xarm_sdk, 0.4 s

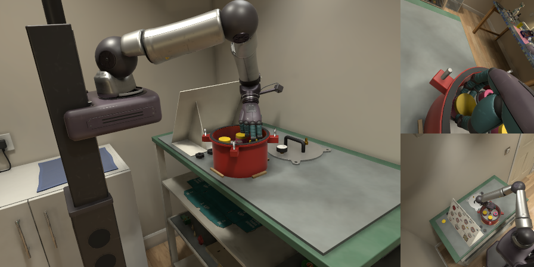R 467 -114 104, 1 0 -100, -64 -77 0, 34, tips 15 21 124, 25 69 125, 6 72 125, -10 43 56, -22 41 51. Base. Camera -138 -818 471, 45 83 -33, 86 -50 -8
arm.set_servo_cartesian([466.9, -113.6, 104.3, -179.8, -0.5, -39.6])
arm.set_gripper_position(304)
arm.move_thumb(15.3, 21.1, 124.3)
arm.move_index(25.1, 69.3, 125.0)
arm.move_middle(6.0, 71.5, 124.6)
arm.move_ring(-9.9, 42.6, 55.9)
arm.move_little(-21.8, 41.3, 50.9)
base.move(0.0, 0.0, 0.0)

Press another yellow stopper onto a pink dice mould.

arm.set_servo_cartesian([466.3, -112.3, 104.4, -180.1, 0.0, -39.1])
arm.set_gripper_position(349)
arm.move_thumb(15.4, 17.3, 124.3)
arm.move_index(25.1, 72.7, 125.1)
arm.move_middle(6.2, 74.8, 124.9)
arm.move_ring(-10.4, 42.3, 56.2)
arm.move_little(-21.5, 41.3, 50.8)
base.move(-0.1, -0.2, 0.0)
